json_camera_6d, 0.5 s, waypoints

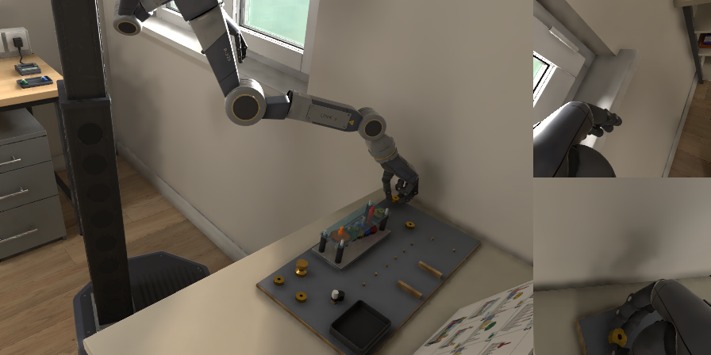R 340 50 1176, -8 84 53, 99 10 -1, 13, tips 15 34 124, 24 62 125, 6 63 125, -11 43 56, -22 42 51. L -139 -389 1404, -25 83 50, -97 -18 -19, 96, tips 15 12 123, 21 -106 124, 4 -106 125, -13 -107 122, -28 -104 102. Base. Camera 671, 8 -85 -53
{"right": {"position": [0.340, 0.050, 1.176], "rotation": [0.062, -0.525, 0.849, 0.995, 0.104, -0.008], "gripper": 0.013, "thumb": [0.015, 0.034, 0.124], "index": [0.024, 0.062, 0.125], "middle": [0.006, 0.063, 0.125], "ring": [-0.011, 0.043, 0.056], "little": [-0.022, 0.042, 0.051]}, "left": {"position": [-0.139, -0.389, 1.404], "rotation": [0.073, 0.529, -0.845, -0.965, -0.175, -0.193], "gripper": 0.096, "thumb": [0.015, 0.012, 0.123], "index": [0.021, -0.106, 0.124], "middle": [0.004, -0.106, 0.125], "ring": [-0.013, -0.107, 0.122], "little": [-0.028, -0.104, 0.102]}, "base": [0.000, 0.000, 0.000]}

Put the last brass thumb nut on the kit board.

{"right": {"position": [0.338, 0.062, 1.182], "rotation": [0.096, -0.519, 0.849, 0.992, 0.116, -0.041], "gripper": 0.000, "thumb": [0.016, 0.049, 0.118], "index": [0.023, 0.054, 0.122], "middle": [0.006, 0.054, 0.122], "ring": [-0.011, 0.043, 0.056], "little": [-0.021, 0.041, 0.052]}, "left": {"position": [-0.139, -0.389, 1.405], "rotation": [0.073, 0.529, -0.845, -0.965, -0.176, -0.194], "gripper": 0.096, "thumb": [0.015, 0.012, 0.123], "index": [0.021, -0.106, 0.124], "middle": [0.004, -0.106, 0.125], "ring": [-0.013, -0.107, 0.122], "little": [-0.028, -0.104, 0.102]}, "base": [0.000, 0.000, 0.000]}
